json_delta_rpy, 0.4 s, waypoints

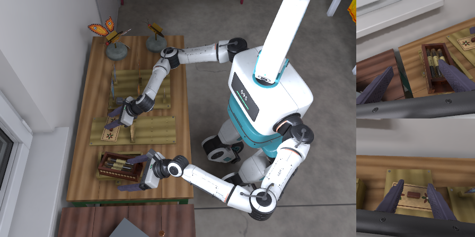R 678 -240 82, 62 -35 -71, -49 -87 0, 57. L 681 80 159, 69 -40 -60, -56 -83 -8, 111. Base. Camera 683 591 1317, -21 -50 -84, -93 37 2

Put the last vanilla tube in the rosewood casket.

{"right": {"position": {"x": 0.0, "y": 0.0, "z": 0.2}}, "left": {"position": {"x": 12.4, "y": -86.2, "z": -19.0}, "rotation": {"roll": 4.2, "pitch": -1.6, "yaw": -0.4}}}
